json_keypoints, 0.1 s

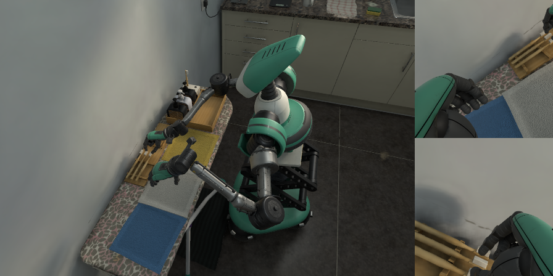R 635 227 826, 32 35 -88, 94 1 34, 8, tips 15 30 125, 16 63 125, 6 44 75, -10 40 66, -21 39 60. L 401 464 1016, 1 0 -100, -100 0 -1, 59, tips 15 -10 124, 21 -84 125, 4 -84 125, -12 -84 122, -28 -86 109. Base. Camera 48 923 1903, 23 -61 -76, -95 -30 -5
{"right": {"points": [596.5, 185.3, 931.6, 621.5, 226.6, 820.8, 648.0, 226.8, 830.5], "thumb": [15.1, 30.1, 124.6], "index": [15.6, 63.1, 125.3], "middle": [6.3, 43.6, 74.6], "ring": [-9.7, 40.1, 66.2], "little": [-21.3, 39.1, 59.8]}, "left": {"points": [399.7, 464.4, 1135.7, 361.2, 464.2, 1015.4, 440.3, 464.0, 1016.1], "thumb": [15.1, -9.7, 124.4], "index": [21.0, -83.9, 125.3], "middle": [3.7, -83.9, 125.4], "ring": [-12.4, -84.2, 121.6], "little": [-27.7, -86.4, 109.4]}, "base": [0.0, 0.0, 0.000]}

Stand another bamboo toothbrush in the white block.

{"right": {"points": [596.6, 184.5, 929.1, 621.7, 225.7, 818.4, 648.2, 226.0, 828.0], "thumb": [15.0, 30.4, 124.9], "index": [15.4, 63.6, 125.3], "middle": [6.3, 43.6, 75.0], "ring": [-9.7, 40.1, 66.6], "little": [-20.6, 39.1, 59.4]}, "left": {"points": [399.6, 464.4, 1135.9, 360.8, 464.3, 1015.6, 440.4, 464.0, 1016.3], "thumb": [15.1, -10.3, 124.4], "index": [21.0, -83.3, 125.3], "middle": [3.7, -84.1, 125.4], "ring": [-12.3, -84.4, 121.6], "little": [-27.6, -86.4, 109.4]}, "base": [0.0, -0.2, 0.000]}
